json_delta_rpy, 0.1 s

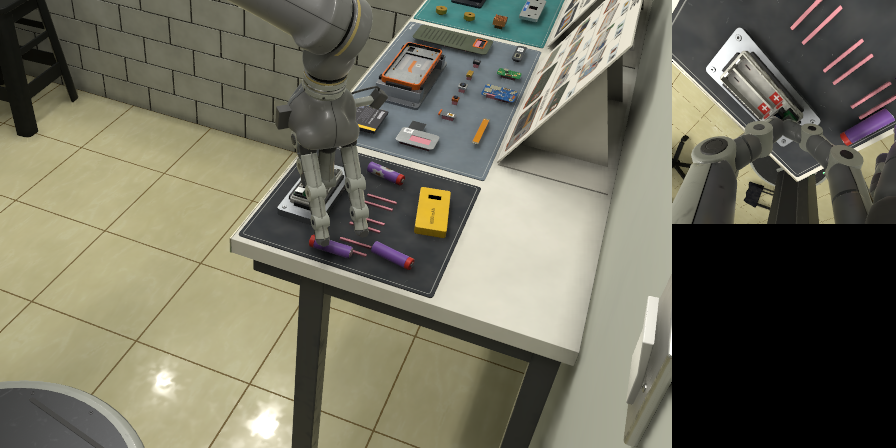R 490 -341 56, 8 11 -99, -55 -83 -13, 0, tips 0 -11 175, 30 118 162, 0 6 176, -30 118 162. Camera -306 -854 751, 67 39 -63, 55 -83 7

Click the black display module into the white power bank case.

{"arm": {"position": {"x": -0.1, "y": -0.2, "z": -2.1}, "index": {"index_x": 0.0, "index_y": -2.4, "index_z": 1.9}, "ring": {"ring_x": 0.0, "ring_y": -2.4, "ring_z": 1.9}}}
